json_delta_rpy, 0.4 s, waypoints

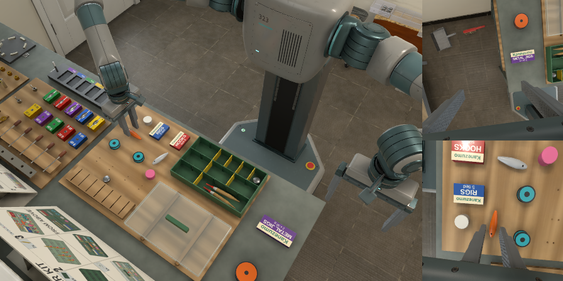R 519 -330 40, -1 0 -100, 100 -4 -1, 30. L 493 421 259, 0 0 -100, 0 -100 0, 128. Base. Camera 975 352 1053, -46 -34 -82, -57 82 -1

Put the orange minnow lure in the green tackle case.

{"right": {"position": {"x": 0.2, "y": 0.0, "z": -17.4}, "rotation": {"roll": -0.2, "pitch": -0.4, "yaw": -0.5}}, "left": {"position": {"x": 0.0, "y": -0.2, "z": 0.1}}, "base": {"forward": 0.1, "left": 0.1, "turn_left": 0.0}}
